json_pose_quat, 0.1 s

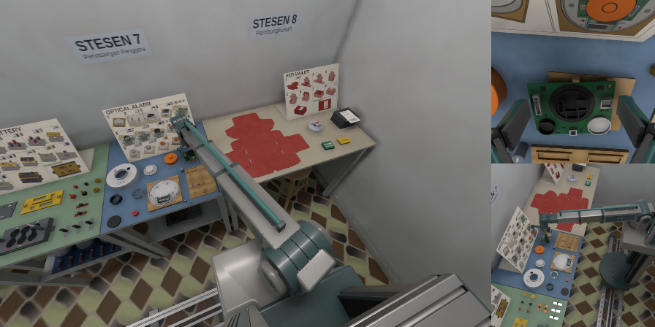R 765 211 25, 1 0 -100, 12 -99 0, 96. Base. Camera 24 144 830, 55 -21 -81, -35 -94 0
{"arm": {"position": [0.765, 0.211, 0.025], "rotation": [0.000, -0.998, -0.061, -0.004], "gripper": 0.096}, "base": [0.000, 0.000, 0.000]}

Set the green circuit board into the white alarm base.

{"arm": {"position": [0.765, 0.211, 0.022], "rotation": [0.001, -0.998, -0.061, -0.004]}}
